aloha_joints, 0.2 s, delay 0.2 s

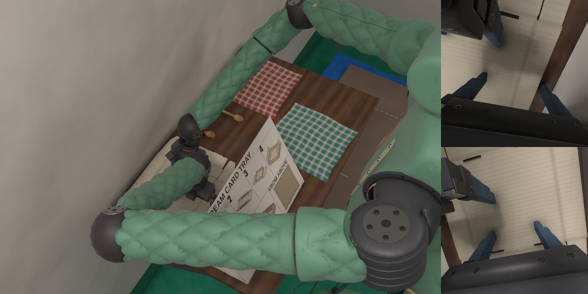R joints 71 30 -114 87 80 -43 -30, 733 -67 17, 0 26 -96, 100 0 0, 80. L joints 75 20 -123 95 66 -55 -2, 645 5 18, 3 0 -100, -100 0 -3, 110. Torso joints 935. Base. Camera 136 738 1534, 29 -51 -81, -87 -49 -1
[1.311, 0.356, -2.149, 1.664, 1.146, -0.952, -0.041, 1.00, 1.236, 0.520, -1.995, 1.515, 1.404, -0.742, -0.516, 0.73, 0.935, 0.000, 0.000, 0.000]

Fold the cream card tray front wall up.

[1.308, 0.350, -2.151, 1.648, 1.150, -0.944, -0.049, 1.00, 1.229, 0.517, -1.999, 1.511, 1.399, -0.736, -0.516, 0.73, 0.934, 0.000, 0.000, 0.000]
